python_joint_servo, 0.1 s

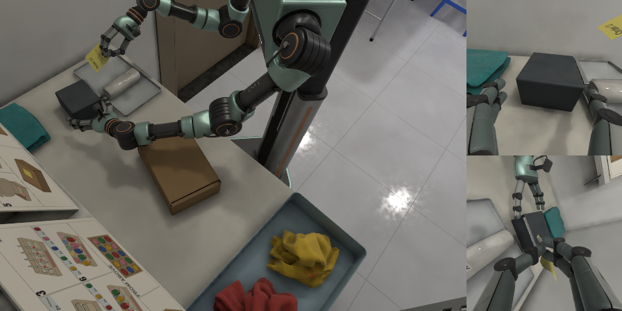R joints 9 5 103 45 -64 -23, 609 -121 177, 65 60 -47, 56 4 83, 0, tips 0 -6 145, 12 4 146, -12 3 145. L joints 26 -3 53 70 -46 4, 687 41 62, 62 -71 -35, -75 -66 0, 126, tips 0 76 145, 12 -69 147, -12 -69 147. Torso joints 761. Base. Camera 414 835 1080, -18 -48 -86, -98 15 12
right.servo_j([0.154, 0.081, 1.798, 0.793, -1.112, -0.404])
right.gripper.move(0.000)
right.move_thumb(0.000, -0.006, 0.145)
right.move_index(0.012, 0.004, 0.146)
right.move_middle(-0.012, 0.003, 0.145)
left.servo_j([0.448, -0.056, 0.930, 1.216, -0.804, 0.069])
left.gripper.move(0.126)
left.move_thumb(0.000, 0.076, 0.145)
left.move_index(0.012, -0.069, 0.147)
left.move_middle(-0.012, -0.069, 0.147)
torso.move(0.761)
base.move(0.000, 0.000, 0.000)

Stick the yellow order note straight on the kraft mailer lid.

right.servo_j([0.062, 0.104, 1.884, 0.740, -1.001, -0.269])
right.move_thumb(0.000, 0.005, 0.140)
right.move_index(0.012, -0.005, 0.142)
right.move_middle(-0.012, -0.009, 0.139)
left.servo_j([0.336, -0.010, 1.185, 1.163, -0.920, 0.204])
left.move_thumb(0.000, 0.072, 0.146)
left.move_index(0.012, -0.070, 0.147)
left.move_middle(-0.012, -0.071, 0.147)
